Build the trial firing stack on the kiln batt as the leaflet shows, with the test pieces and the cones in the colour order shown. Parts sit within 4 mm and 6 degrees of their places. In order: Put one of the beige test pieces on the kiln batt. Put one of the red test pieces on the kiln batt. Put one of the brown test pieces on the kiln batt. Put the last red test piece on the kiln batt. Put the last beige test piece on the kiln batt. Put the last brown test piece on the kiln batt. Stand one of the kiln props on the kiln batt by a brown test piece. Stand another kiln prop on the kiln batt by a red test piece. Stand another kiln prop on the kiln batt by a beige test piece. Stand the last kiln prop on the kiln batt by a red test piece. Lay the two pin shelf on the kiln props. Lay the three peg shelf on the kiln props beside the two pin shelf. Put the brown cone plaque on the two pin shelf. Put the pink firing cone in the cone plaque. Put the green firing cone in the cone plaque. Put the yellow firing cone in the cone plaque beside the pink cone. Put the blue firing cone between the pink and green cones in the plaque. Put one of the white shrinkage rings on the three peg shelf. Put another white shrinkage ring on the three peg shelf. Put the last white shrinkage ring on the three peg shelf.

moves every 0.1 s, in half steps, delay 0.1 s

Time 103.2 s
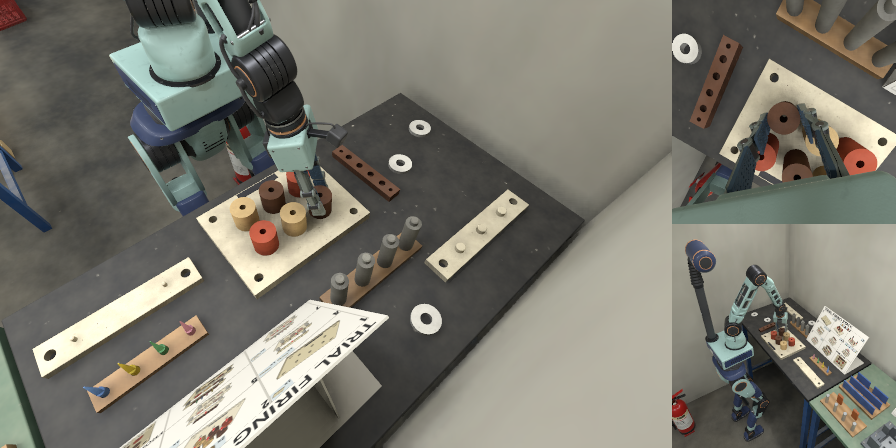C557 R494639356524597498492500400049e437498382

R500502500500500500512
hold
hold
hold
hold
R500478500
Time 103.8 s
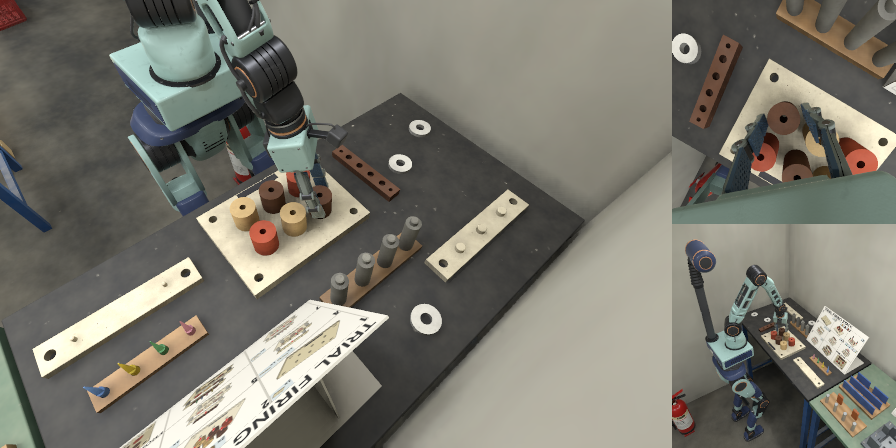C557 R494640356524597498492500400061e437498382

R504454498
R516432488500502502500
R532422472501504508500
R556434452502506514500
R572458438504508517487
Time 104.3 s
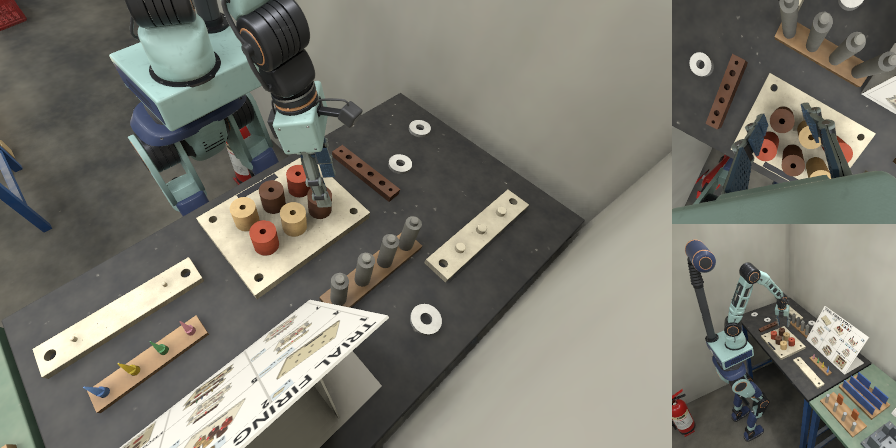C557 R499624352520598497490499400061e435494390

R581476429504510519500
R581484425502510518500
R581492429502510516500
R579498431502510514500
R561506445501506510500
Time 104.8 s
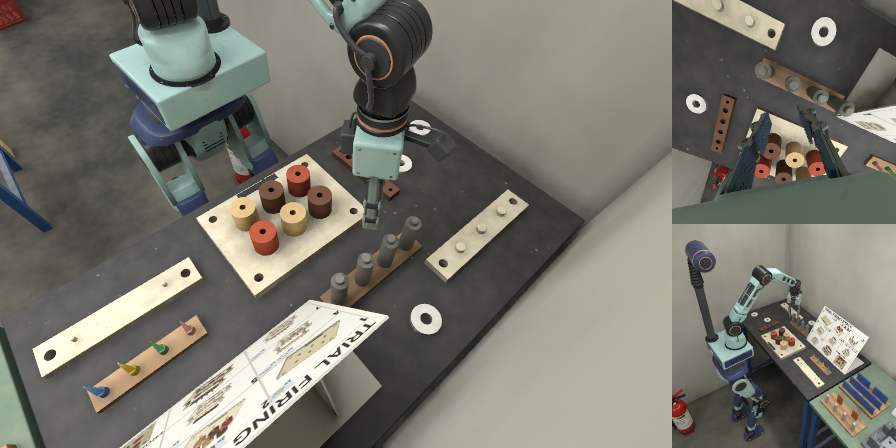C557 R521619333503600500481501402048e452505377

R540510465e534540470
R520506484e512518483
R507502493
hold
hold
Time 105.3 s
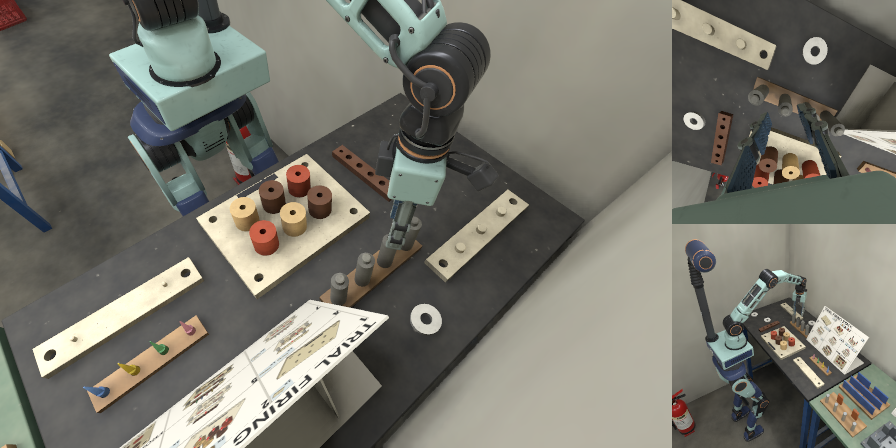C557 R528620326500600500480500402048e462515370

R498520500
R496542498
R496554498
R500552498
R500542502
